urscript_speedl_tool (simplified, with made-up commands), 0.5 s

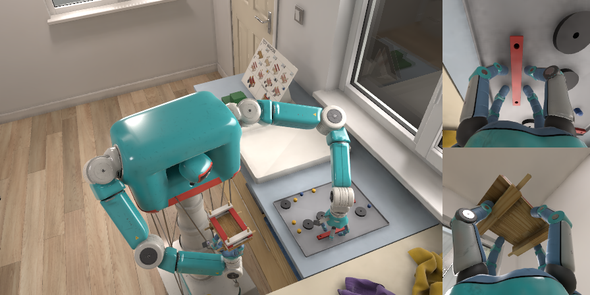R -33 900 591, 0 -100 1, 48 -1 -88, 93, tips 0 -53 123, 39 0 123, 0 53 123, -41 0 124. L 364 1187 762, 0 100 0, -91 0 41, 40, tips 0 27 123, 26 0 123, 0 -27 123, -26 0 123. Base. Camera 1203, -4 68 73, 100 6 0

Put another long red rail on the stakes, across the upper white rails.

right: speedl(in_tool([0.000, 0.000, 0.000, 0.00, 0.00, 0.00]), a=5)
right: rq_move(96)
right: set_thumb([0.000, 0.000, 0.000])
right: set_index([0.000, 0.000, 0.000])
right: set_middle([0.000, 0.000, 0.000])
right: set_ring([0.000, 0.000, 0.000])
left: speedl(in_tool([0.000, 0.000, 0.000, 0.00, 0.00, 0.00]), a=5)
left: rq_move(196)
left: set_thumb([0.000, -0.013, 0.000])
left: set_index([-0.012, 0.000, -0.001])
left: set_middle([0.000, 0.014, 0.000])
left: set_ring([0.014, 0.000, 0.000])
set_base([0.000, 0.000, 0.000])
